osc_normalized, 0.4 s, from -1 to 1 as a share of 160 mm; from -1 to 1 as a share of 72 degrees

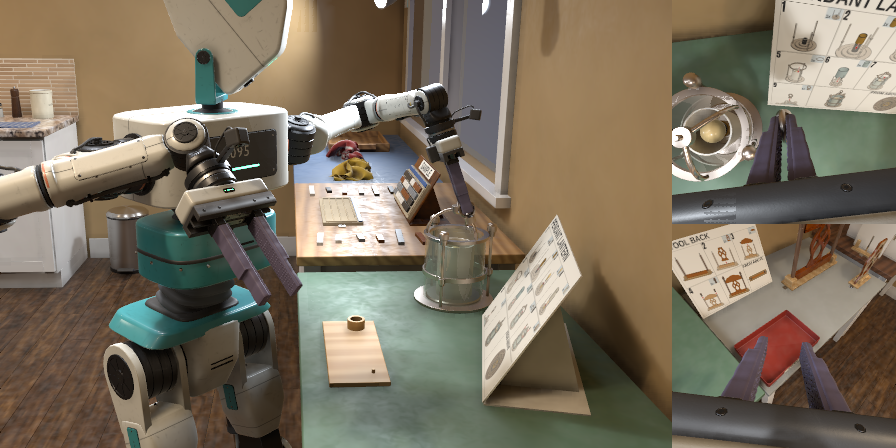R 562 -292 342, 76 -5 -64, -7 -100 0, 42. L 365 485 274, 35 11 -93, 67 -72 16, 7. Base. Camera 1220 -905 682, -65 71 -27, 74 67 1

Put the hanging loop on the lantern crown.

[0.000, 0.000, 0.000, 0.000, 0.000, 0.000, 0.34, -0.402, 0.391, 0.239, -0.073, 0.187, 0.035, 1.00, 0.000, 0.000, 0.000]
